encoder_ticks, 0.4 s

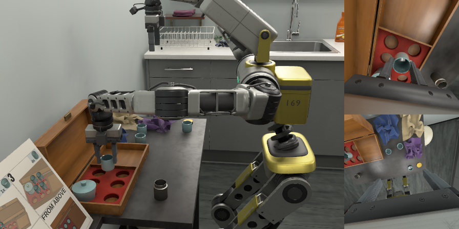R joints 148 22 -127 73 -38 100 -142, 438 -156 1181, 0 0 -100, 0 -100 0, 110. L joints 102 35 -113 73 105 -79 -51, 543 234 875, -1 0 -100, -100 -9 1, 42. Torso joints 336. Base. Camera 178 1212 1452, 13 -91 -38, -99 -13 -3
3736,2297,604,2878,1613,3185,428,110,3214,2445,763,2876,3243,1154,1472,42,336,0,0,2048

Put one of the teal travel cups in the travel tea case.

3737,2296,604,2876,1614,3187,427,110,3172,2395,753,2703,3263,1159,1295,38,335,0,0,2048
